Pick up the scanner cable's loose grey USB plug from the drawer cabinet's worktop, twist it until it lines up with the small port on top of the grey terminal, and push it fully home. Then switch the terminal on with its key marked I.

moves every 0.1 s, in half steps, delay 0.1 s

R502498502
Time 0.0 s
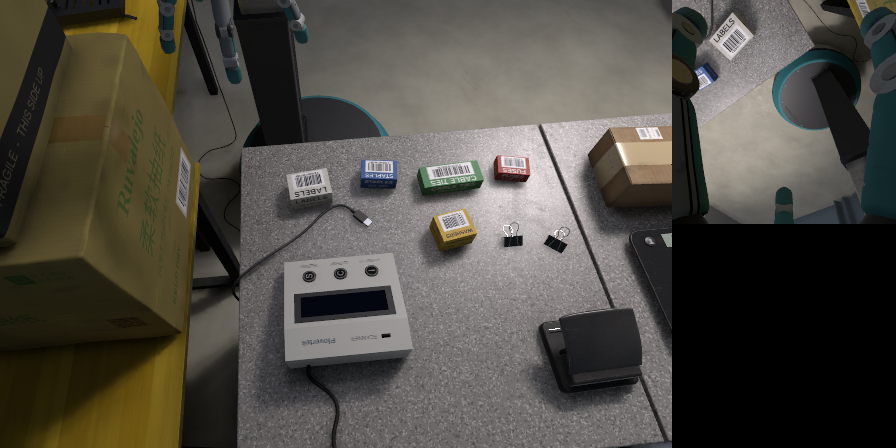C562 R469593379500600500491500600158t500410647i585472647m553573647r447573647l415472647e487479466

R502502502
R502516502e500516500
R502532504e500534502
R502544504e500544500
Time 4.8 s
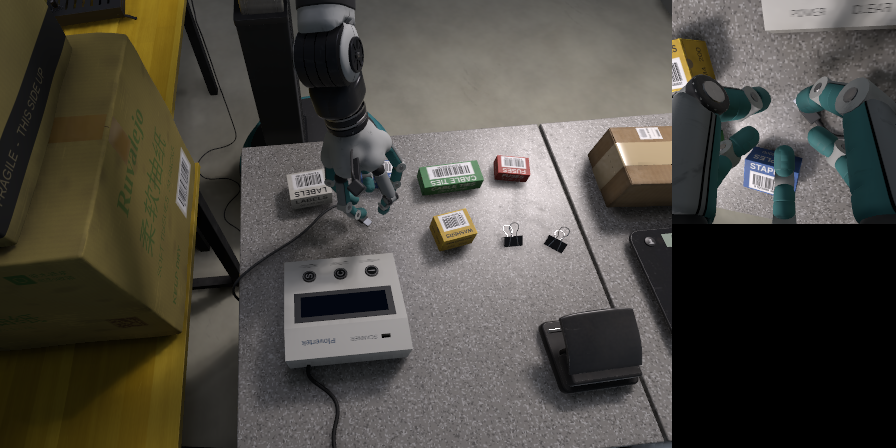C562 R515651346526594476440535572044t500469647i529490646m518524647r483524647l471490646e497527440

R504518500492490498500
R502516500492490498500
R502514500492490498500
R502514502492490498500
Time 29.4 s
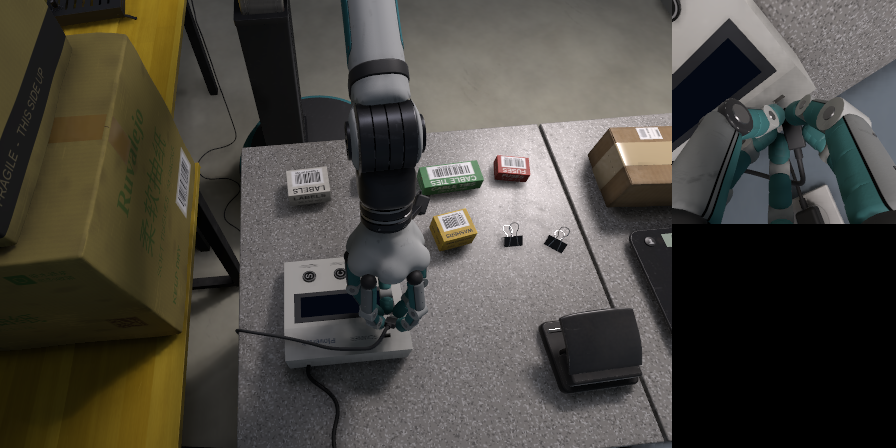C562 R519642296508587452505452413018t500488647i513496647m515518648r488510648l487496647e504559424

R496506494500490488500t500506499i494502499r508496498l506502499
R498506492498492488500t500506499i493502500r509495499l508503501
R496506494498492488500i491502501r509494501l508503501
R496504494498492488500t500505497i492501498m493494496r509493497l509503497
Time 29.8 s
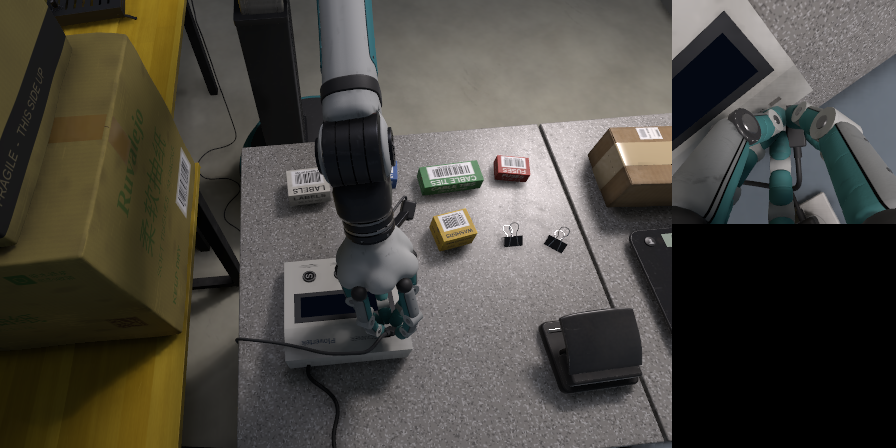C562 R518644294520586453506451413016t500491649i510498650m516518649r489509652l489497651e500565423

R498502496500494492500t500507496i492501493m491492495r509493492l508503492
hold
Rt500506496i494500494
R500496504498500500500i494500496r509494494l507503495
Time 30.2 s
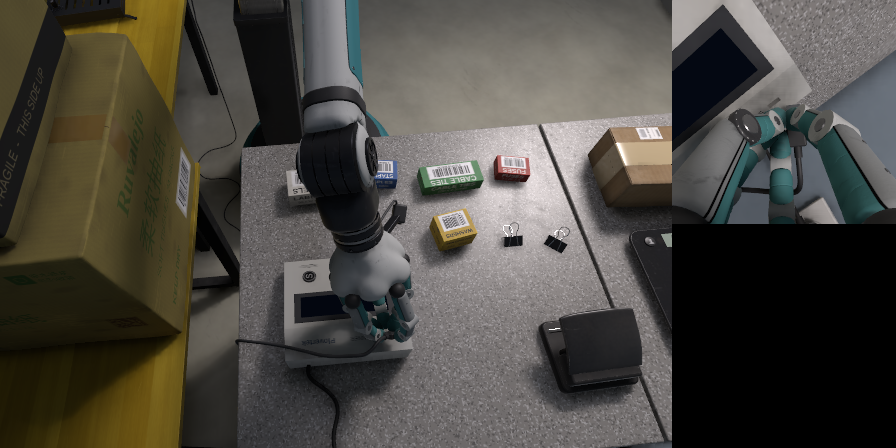C562 R518645293525585453507450413014t500492648i509499648m516518649r490509649l490497649e499568422

Rt500504497l507503496
hold
Ri494501497r510494495l506503496
hold
Ri495501497
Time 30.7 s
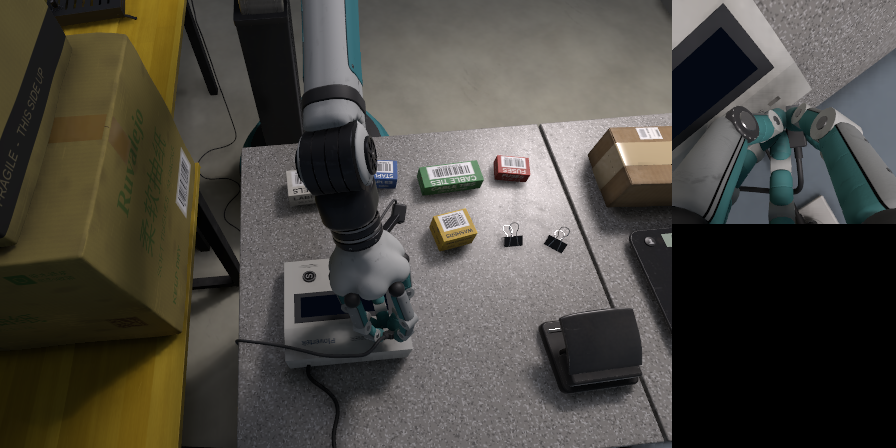C562 R518645293525585453507450414014t500492647i510499647m516518649r490509649l489497648e499567422

hold
R502498504500498502500r511494494l505503496
R502500506498494510500
R500500510496492518500
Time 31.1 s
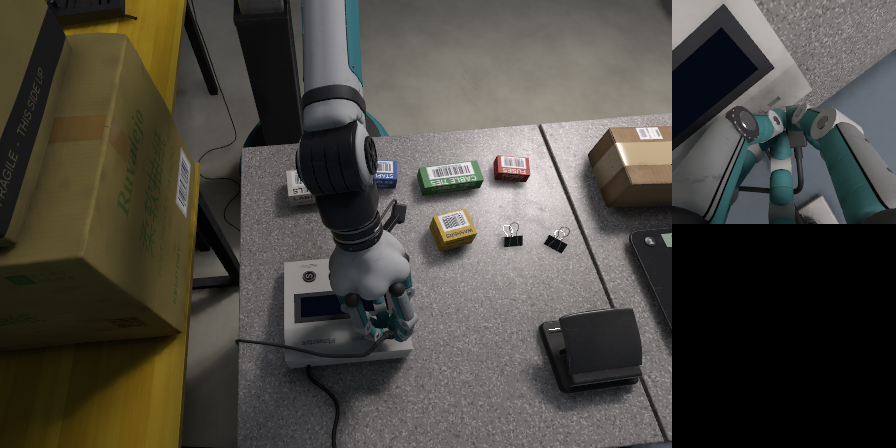C562 R518645293524585453509450414014t500492647i510499647m516518649r490509649l489497648e499567422

R500498510494492522500r511494495
R502498510494492522500t500504498i495501497l505503497
R502500510496492522500r512494495
R500498510496492520500l504503497
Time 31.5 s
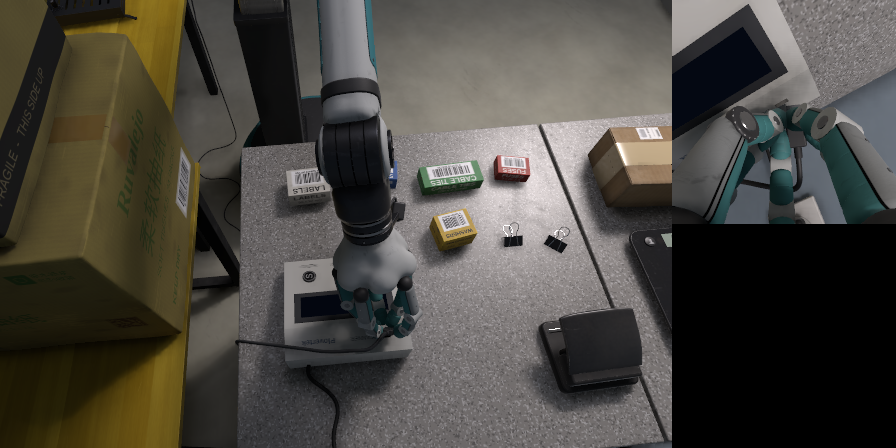C562 R517646295514586451522449417014t500492647i510499647m516518649r490509649l489497647e502562423

R500500510494492520500
R500500510496492518500t500503498i495502497
R500498506498496510500
Rr513494494l504503497
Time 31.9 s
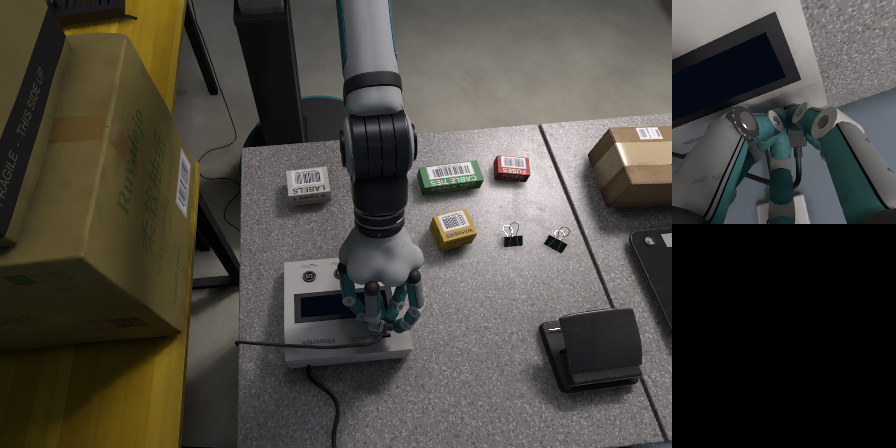C562 R517646296505586449534451420014t500492647i510499648m516518649r490508650l488497647e504559424

Rt500503498
Rl503503497
Ri495502497
hold
Rr513495494
R500498504
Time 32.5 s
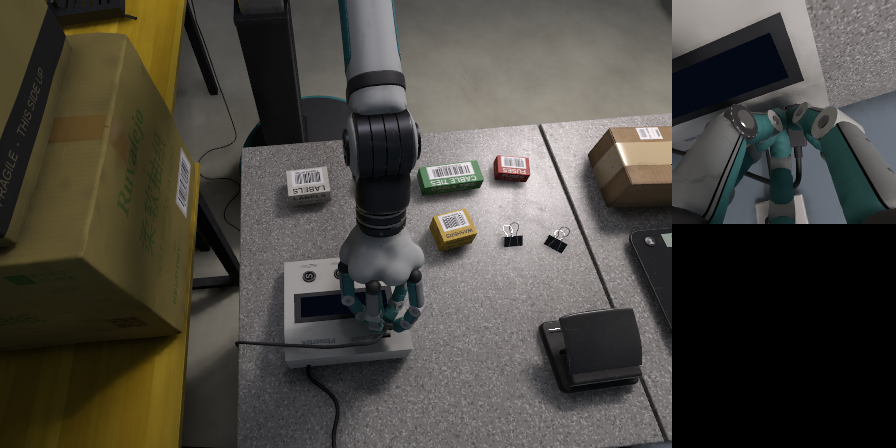C562 R517646296504586449534451420014t500492646i511499648m516518649r491508650l488497647e504559424

Rr514495494
Rl503503498
hold
Rl502503498
R498498500500494500500
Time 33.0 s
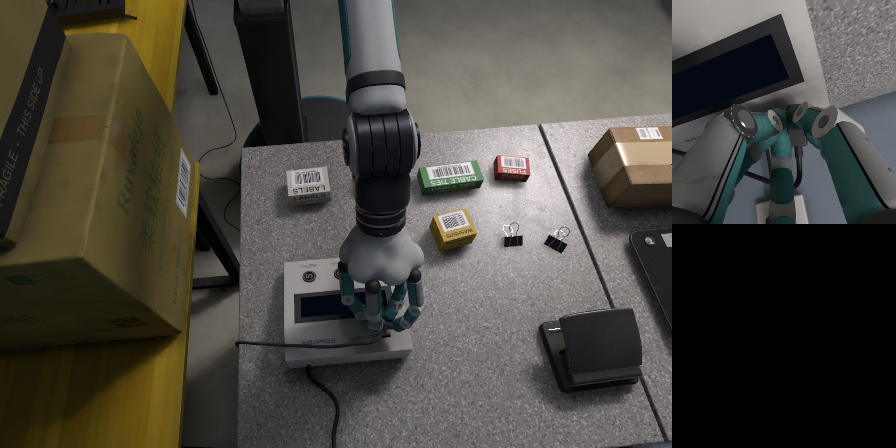C562 R517646296504586449533451420014t500492646i511499648m517518649r491508650l488497647e504558424

R498498500498488500500r514495494
R496498500498486498500
R498498498500484498500
R498498498500484498500r514495494l502503498
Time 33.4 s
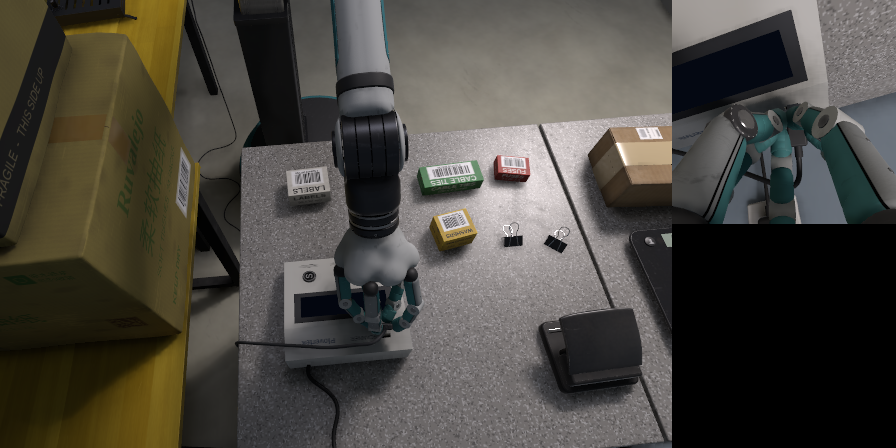C562 R516646296509586449540450423013t500492646i511499648m517517649r491508650l488497646e503559424

R498500500498486498500
R498498500498490498500
Rr514495494l502503498
hold
